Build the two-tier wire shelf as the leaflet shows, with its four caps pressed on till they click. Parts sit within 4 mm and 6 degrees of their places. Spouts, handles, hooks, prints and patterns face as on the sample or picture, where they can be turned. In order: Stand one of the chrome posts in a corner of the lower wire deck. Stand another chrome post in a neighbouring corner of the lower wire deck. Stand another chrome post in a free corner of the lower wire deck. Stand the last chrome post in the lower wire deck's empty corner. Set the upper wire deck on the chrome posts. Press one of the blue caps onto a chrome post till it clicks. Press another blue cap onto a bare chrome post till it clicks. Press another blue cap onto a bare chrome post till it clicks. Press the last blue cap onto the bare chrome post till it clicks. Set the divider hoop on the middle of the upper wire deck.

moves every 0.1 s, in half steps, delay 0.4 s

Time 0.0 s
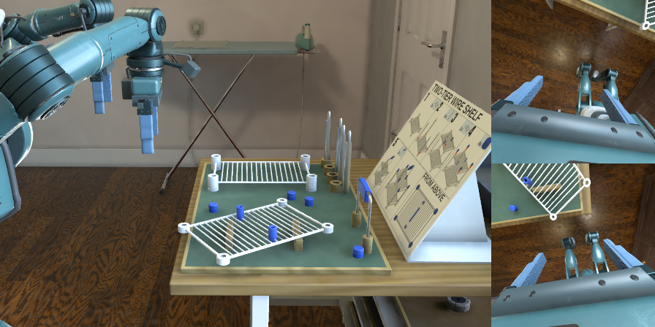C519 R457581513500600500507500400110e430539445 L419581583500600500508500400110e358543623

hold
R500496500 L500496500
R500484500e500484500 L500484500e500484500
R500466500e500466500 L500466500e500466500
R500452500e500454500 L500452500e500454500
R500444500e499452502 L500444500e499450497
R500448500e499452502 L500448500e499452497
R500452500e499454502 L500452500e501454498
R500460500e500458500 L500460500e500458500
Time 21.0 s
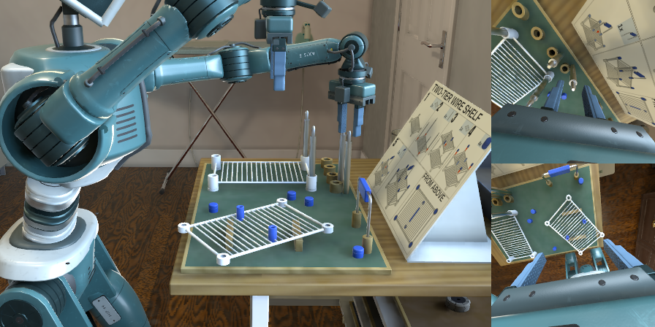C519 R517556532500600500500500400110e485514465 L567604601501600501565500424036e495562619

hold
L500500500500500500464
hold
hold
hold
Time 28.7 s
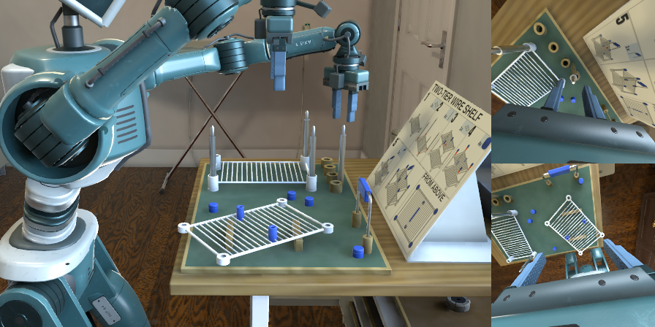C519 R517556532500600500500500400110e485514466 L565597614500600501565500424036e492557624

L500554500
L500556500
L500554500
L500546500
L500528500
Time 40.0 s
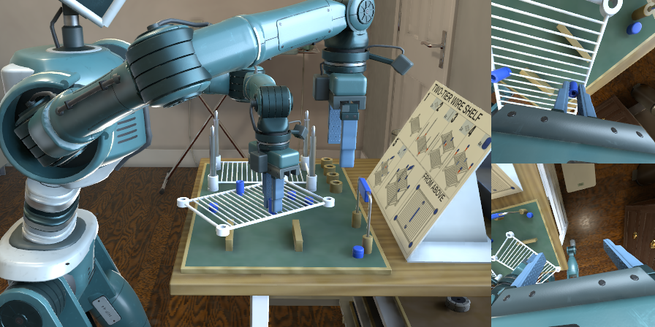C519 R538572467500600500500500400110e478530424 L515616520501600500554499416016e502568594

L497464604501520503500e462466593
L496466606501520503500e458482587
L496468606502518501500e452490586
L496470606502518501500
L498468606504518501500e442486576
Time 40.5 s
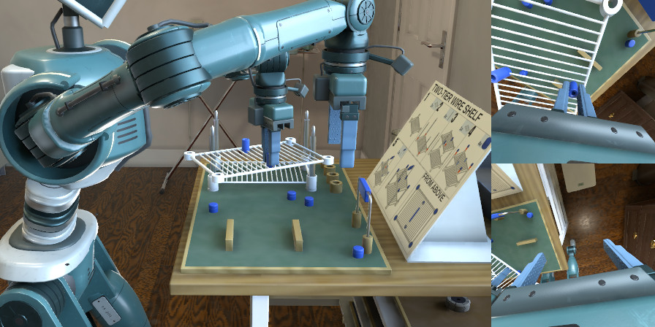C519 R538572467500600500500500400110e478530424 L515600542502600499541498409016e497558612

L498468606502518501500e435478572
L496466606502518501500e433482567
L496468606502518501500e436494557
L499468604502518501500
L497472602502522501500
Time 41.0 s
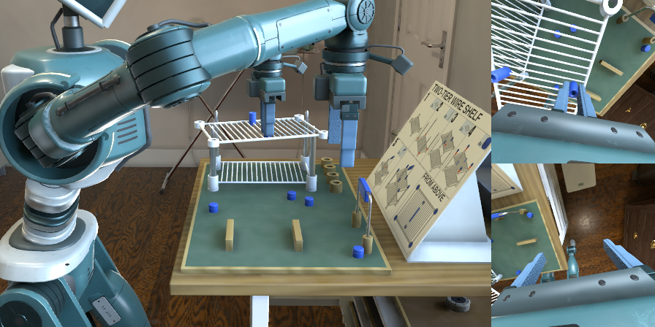C519 R538571467500600500500500400110e478530424 L514591570501600499525499403016e484555635

L497480597502524501500
L497502589502518501500
L499526577
L499544550502502501500
L501546523
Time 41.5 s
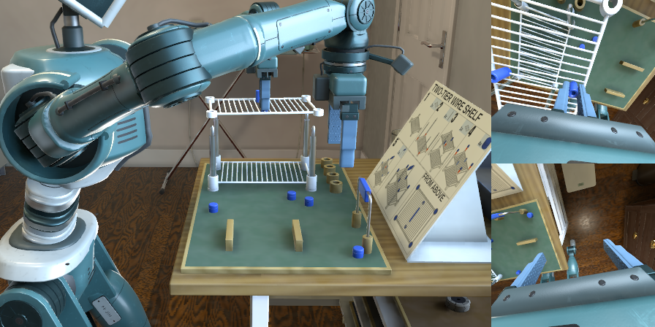C519 R538572467500600500500500400110e478530424 L513584597501600499506499400016e467554650

L500530506
L500510500
hold
hold
hold
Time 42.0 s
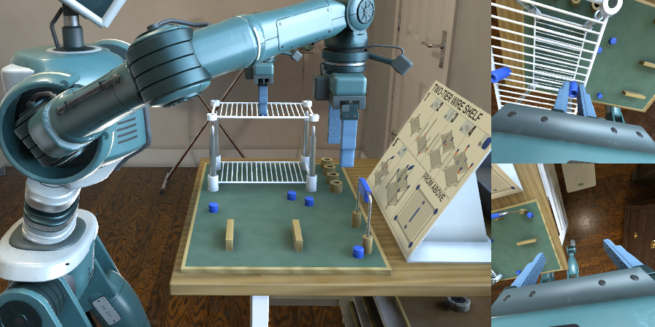C519 R538572467500600500500500400110e478530424 L513592611500600499500499400016e456558656

L500498500503500499500
L500502500
L500510500
L502516501
L502518501
L499520502
L497522501
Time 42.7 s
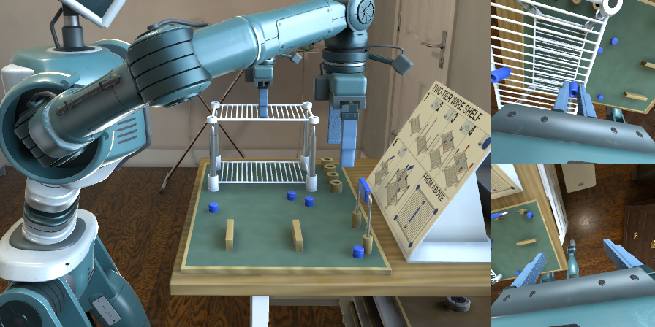C519 R538572467500600500500500400110e478530424 L513593611501600500500500400016e456559656

L500524500
L500524500
L500518500
hold
hold
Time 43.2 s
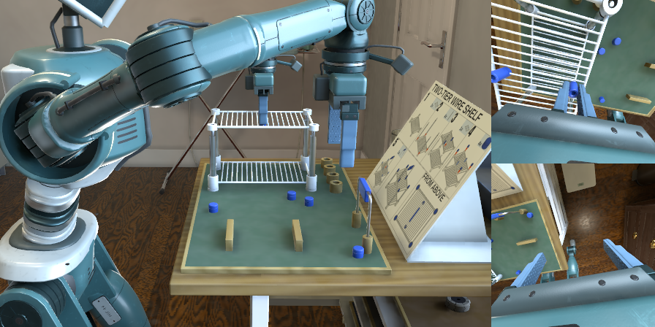C519 R538572467500600500500500400110e478530424 L513598611501600500500500400016e455560657

hold
R500500481500514500500 L500500500
R501500463500528500500 L500500500498500499520
R502500454500536500500
R501500456500534500500 L500496500
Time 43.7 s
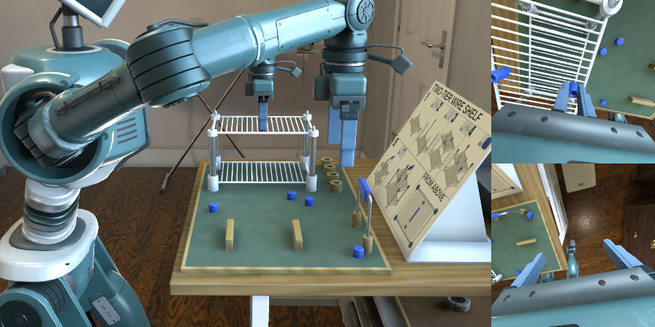C519 R538572467500600500500500400110e478530424 L513602611501600500500500400016e454561657

R500500454500522500500 L500478500
R500500452 L501456498e505484497
R501500469 L503432490502496494500e508474496
R502500488500500500500 L504426482502494488500
R500500500 L510460463502490480500
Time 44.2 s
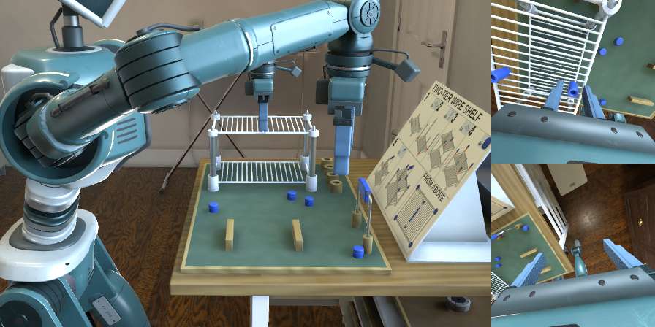C519 R538572457500600500476500403110e475531421 L513601612501600499500499400036e454561657

L514506443501488475500
L519540426502486473500
L521558421502486473500
L523572428501486475500
L525582441501488475500
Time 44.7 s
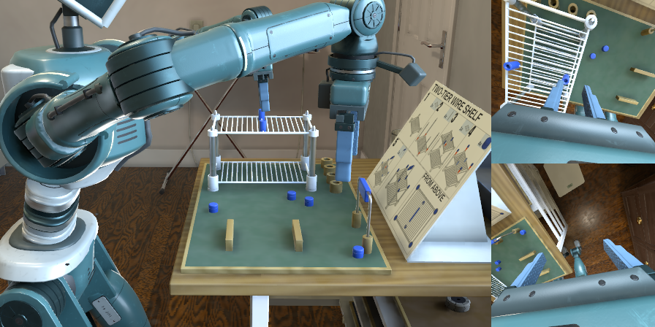C519 R538572452500600500474500403110e473532418 L514588606512599501505500400036e457556656

L527592460501492484500
L527598481
L529600503
L527598515e497530501
L522580517
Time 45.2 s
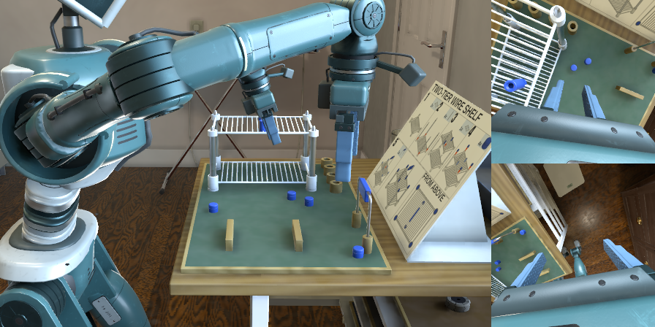C519 R538572452500600500474500403110e473532418 L520606588534594506517500401036e466561651

L515558513
L508530507
L503510503
hold
hold
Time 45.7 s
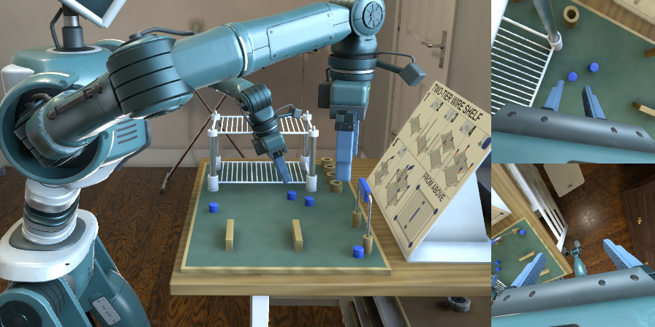C519 R538572452500600500474500403110e473532418 L527629589534594506518500402036e468569649

L500516500
L502534501
L506542502
L510538501
L508522500
hold
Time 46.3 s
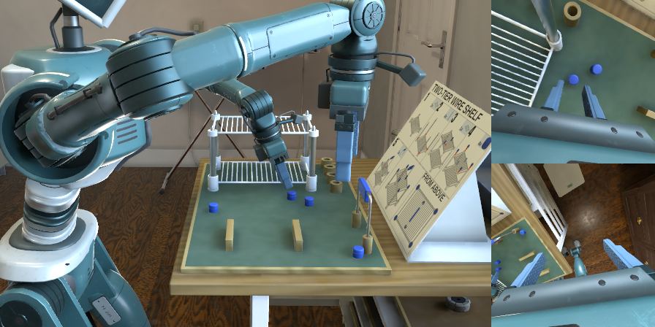C519 R538572452500600500474500403110e473532418 L527633590534594506517500402036e468571649

hold
L499500502500500500464
hold
L500500500
hold
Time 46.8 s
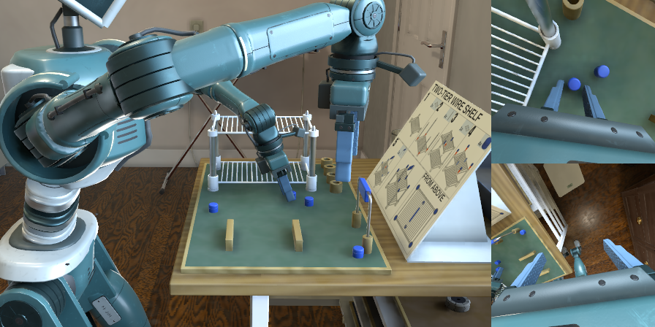C519 R538572452500600500474500403110e473532418 L529640590534594506517500402036e469574648

hold
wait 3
L495478496
L488454492
L479426487
L474408483
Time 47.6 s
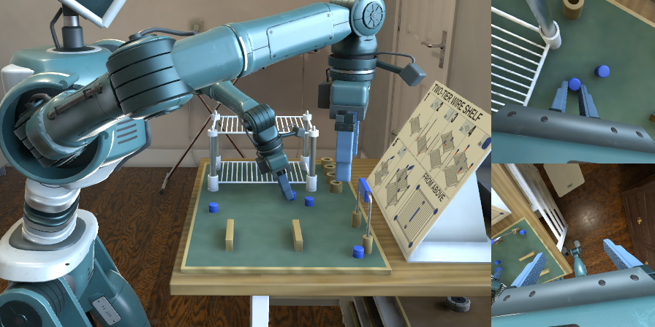C519 R538572452500600500474500403110e473532418 L529640590534594506517500402021e469574648

L471398485
L473396492
Re502500501 L485400514499496502500e486456510
L498408539499494502500
L516428568500488500500
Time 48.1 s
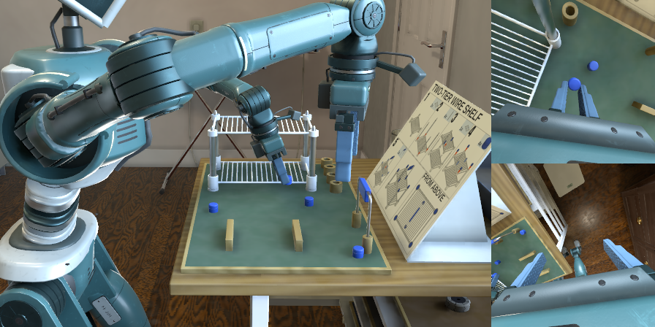C519 R538572452500600500474500403110e473532418 L525626588535594506517500402021e468569649

L529452589500482500500
L538468598500482500500
L540476601502484501500
L542476601503484499500
L542476601501482498500
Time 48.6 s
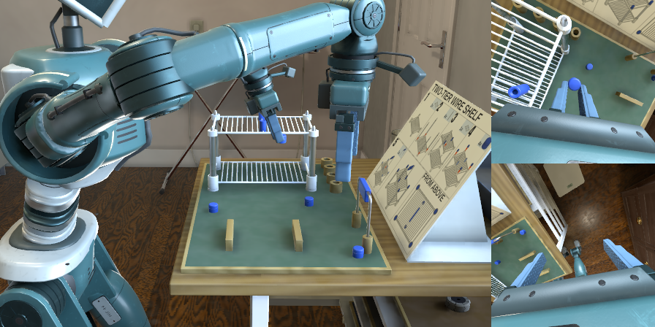C519 R538572452500600500474500403110e473532418 L523602594534594507522499402021e463560653

L542476601501482498500
L540478601500484500500
L540484599500482500500
L538492592502482501500
L528510570503488499500
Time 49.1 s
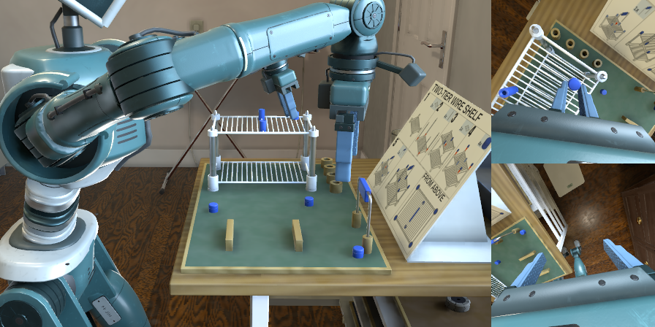C519 R538572452500600500474500403110e473532418 L533595620532594513537500407021e456560656

L518524543e500500500
Re497494501 L508520521
L504506508
L500502500
hold
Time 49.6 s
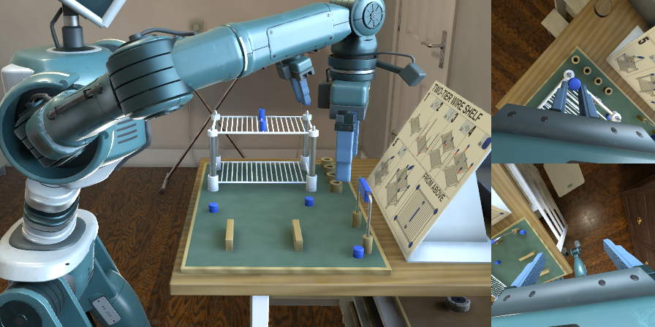C519 R538572452500600500474500403110e473532418 L543592644530594517550500413021e457560656

hold
hold
L500508500
L502516501
L502522501
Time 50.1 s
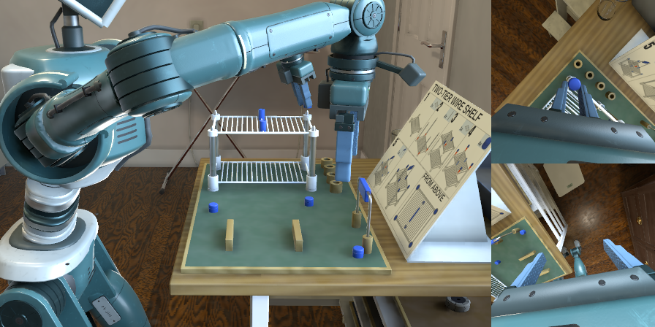C519 R538572452500600500474500403110e473532418 L544595647530594518550500414021e456559656

L500520500
L500520500
L500520500
L500524500
L500532500
L499540502
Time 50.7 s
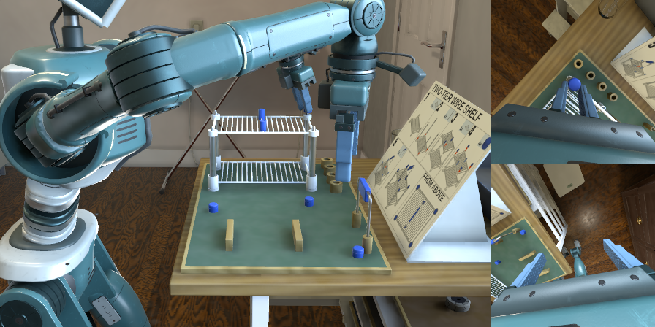C519 R538572452500600500474500403110e473532418 L544598647530594518550500414021e456560656

L499544502
L499546502
hold
hold
hold
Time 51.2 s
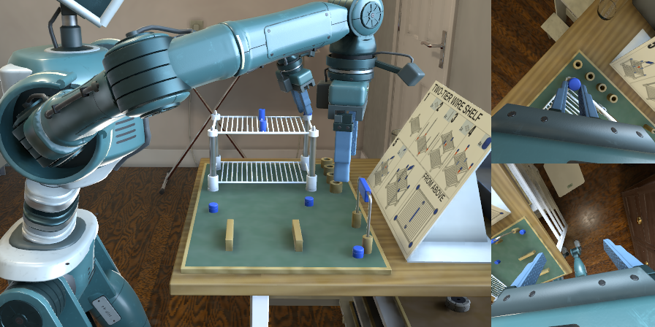C519 R538572451500600501474501403110e473532418 L544600647533592519550499414021e455561657

L497520503
L497502503
L499498502
L500498500
hold
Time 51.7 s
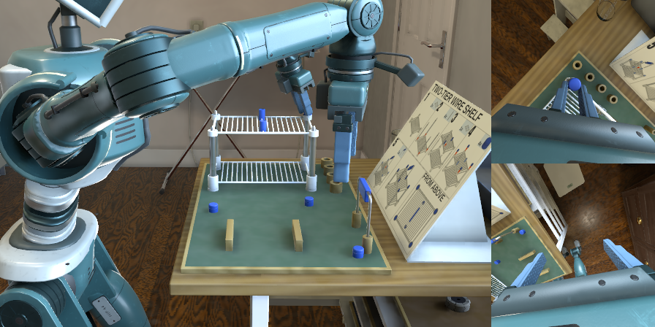C519 R538572451500600501474501403110e473532418 L544600647534592519550499414021e454561657

hold
L499500502
L499500502499500502517
hold
L500502500
hold
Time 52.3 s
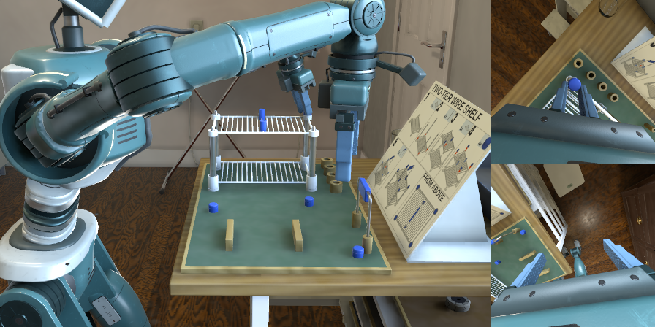C519 R538572452500600500474500403110e473532418 L544600647531594518550500413021e455561657

L499498497
L494478494
L486456483
L479450454
L475460421
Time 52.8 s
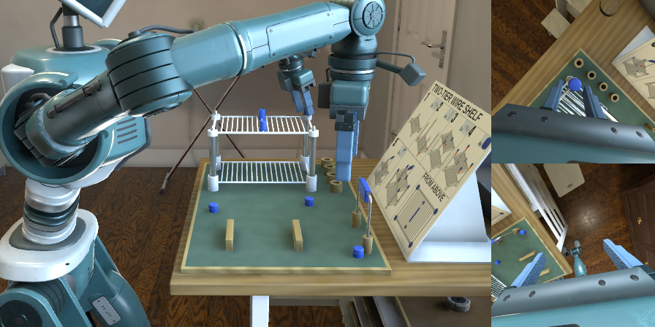C519 R538572452500600500474500403110e473532418 L544600647530594517550500414038e456561657

L477484399
L482506392
L487520389e538496480
L487524387e543492476
L487524387500500500500
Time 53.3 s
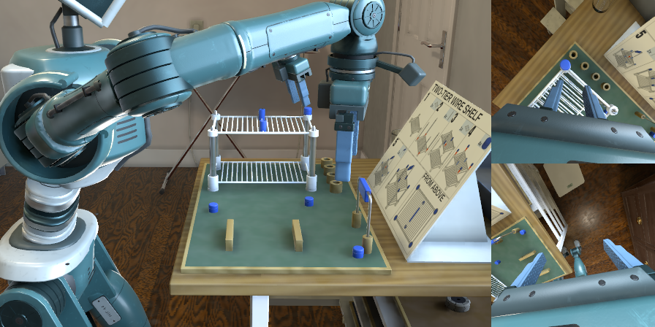C519 R538572452500600500474500403110e473532418 L539591635530594517550500414038e456559656

L487524387
L489524389
L489524389
L490532392
L492544399
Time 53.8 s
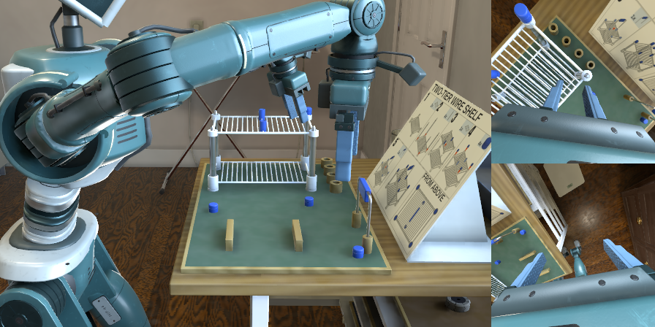C519 R538572452500600500474500403110e473531418 L535596606530594518550500414038e467558651

L500568427
L508590456
L515606492
L520604517
L517586524
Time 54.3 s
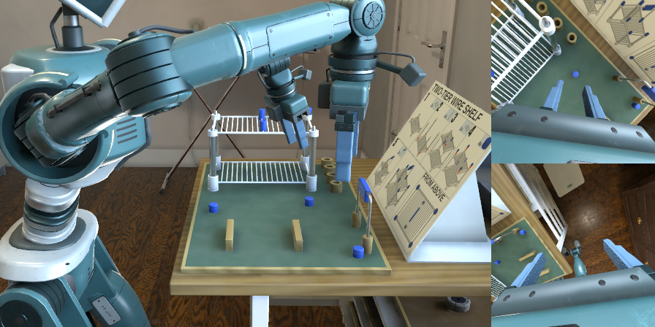C519 R538572452500600500474500403110e473532418 L533605578530594518550500414038e483560637

L512562521
L507534511
hold
hold
hold
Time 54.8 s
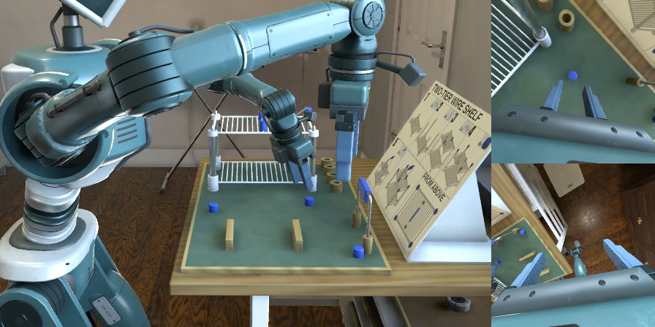C519 R538572452500600500474500403110e473532418 L537629578530594518550500413038e485570634

hold
L505518504
L511534506
L513542506
L513536506
L507524504
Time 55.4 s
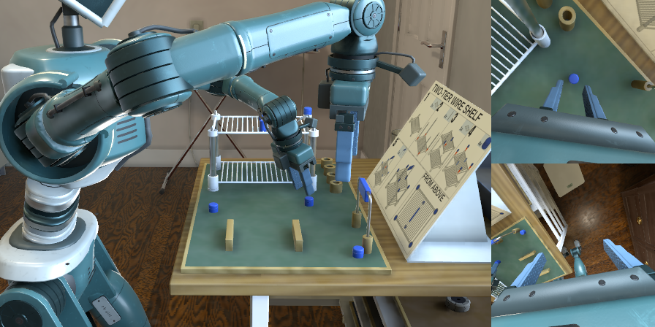C519 R538572452500600500474500403110e473532418 L537632579530594517550500413038e484572635

hold
hold
L500500500500500500462
hold
hold
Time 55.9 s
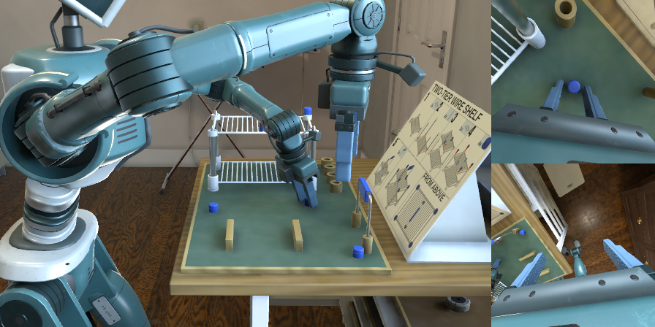C519 R538572452500600500474500403110e473532418 L540641581530594517550500413038e484576634

hold
hold
hold
hold
hold
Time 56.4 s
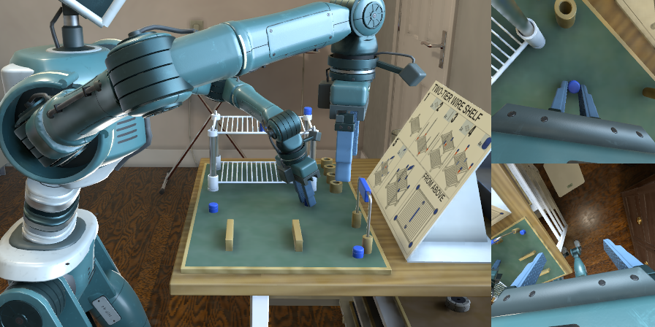C519 R538572452500600500474500403110e473532418 L540641581530594517550500413021e484576634

L493480496
L488456492
L480430490
L477414493e500458506
L482404505e493450515
L491402520500502500500
L503408539500508500500
L515416553500512500500
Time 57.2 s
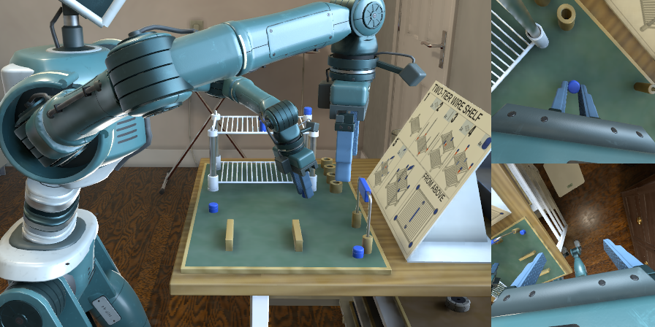C519 R538572452500600500474500403110e473532418 L538632579530594517550500413021e484573635

L524424564500514500500
L528430572502514501500
L529438574502514501500
L530448572500514500500
L524474558500510500500
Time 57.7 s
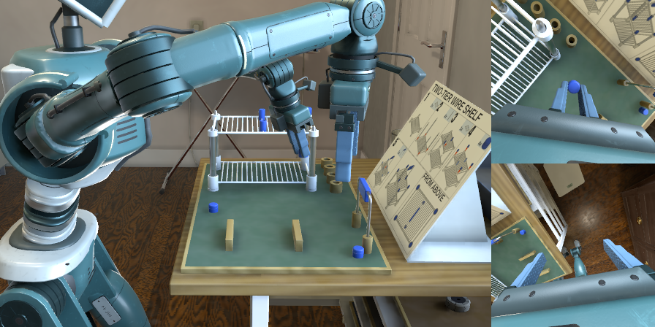C519 R538572452500600500474500403110e473532418 L537608586531594516546499411021e479561641

L516500541
L509508519
L505504506
L500502500
hold
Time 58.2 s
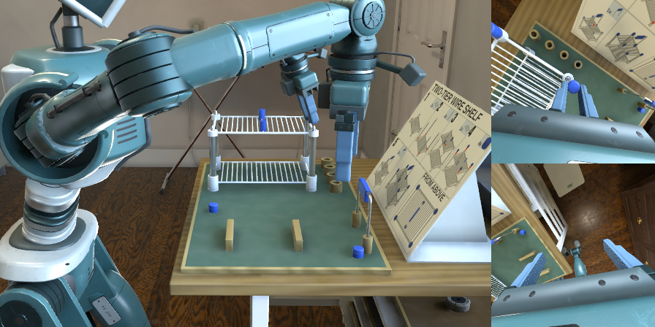C519 R538572452500600500474500403110e473532418 L544594604532594512535500406021e472557647

L500502500
L500510500
L498518499
L498522499
L500522500
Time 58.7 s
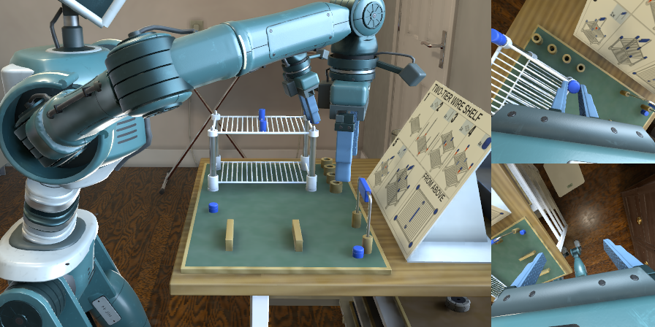C519 R538572452500600500474500403110e473532418 L545595606533594512535500406021e471558647

L500522500
L500524500
L500530500
L499538502
L499538502
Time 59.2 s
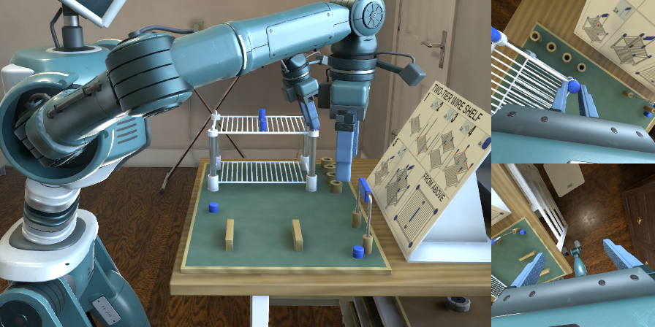C519 R538572452500600500474500403110e473532418 L545599606532594512535500406021e471559648

hold
L499538502
hold
L499534502
L499518502
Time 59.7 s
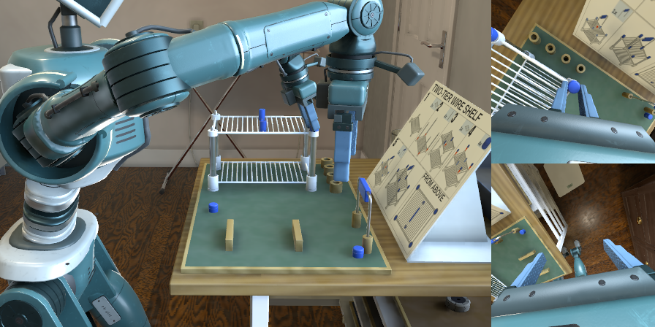C519 R538572452500600500474500403110e473532418 L545600606535593513535500406021e470560648

L499502502
L499498502
hold
hold
hold
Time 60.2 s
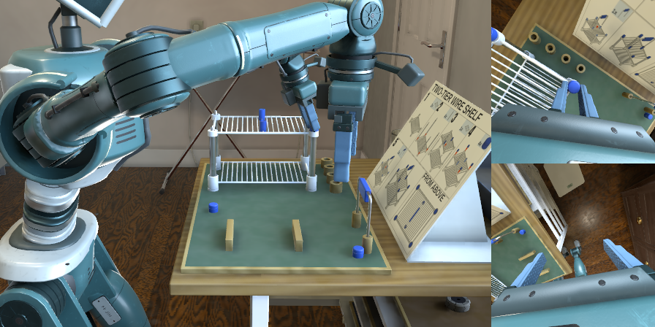C519 R538572452500600500474500403110e473532418 L545600606535593513535500406021e470560648

L500500500
L500502500500500500517
hold
hold
hold
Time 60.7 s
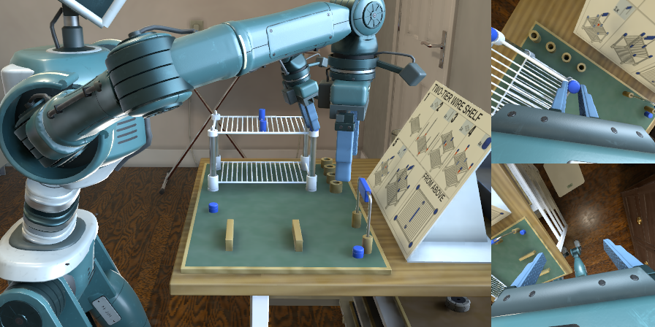C519 R538572452500600500474500403110e473532418 L545600606533594512535500406021e471560648

L498496499
L492480498
L487462489
L485460460
L489470427
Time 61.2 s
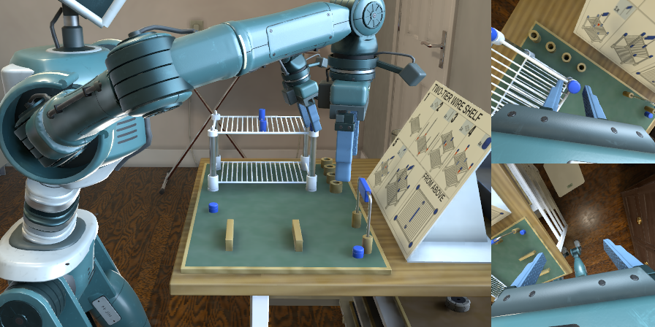C519 R538572452500600500474500403110e473532418 L545600606533594512535500406038e470560648

L500498408e549486457
L508522402e554494450
L512538401
L514542402
L514542404
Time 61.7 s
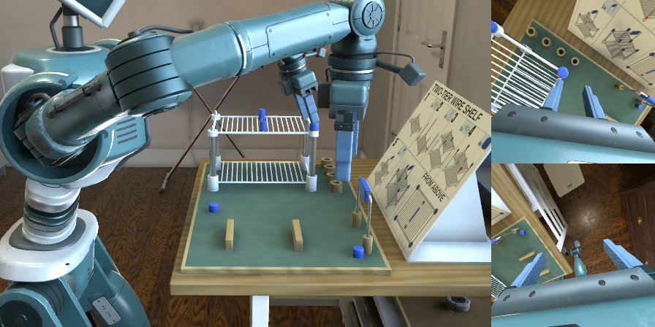C519 R538572452500600500474500403110e473532418 L542592596533594512535500406038e474557645

L514542404
L514542404
L514542402
L514540404
L512540403
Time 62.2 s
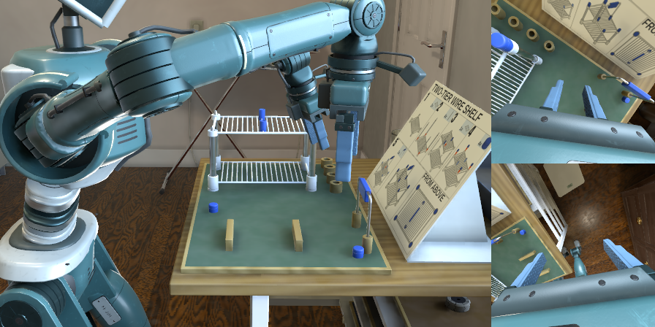C519 R538572452500600500474500403110e473532418 L545601573533594512535500406038e488558630

L514540404
L514542402
L514542404
L514542404
L514546408
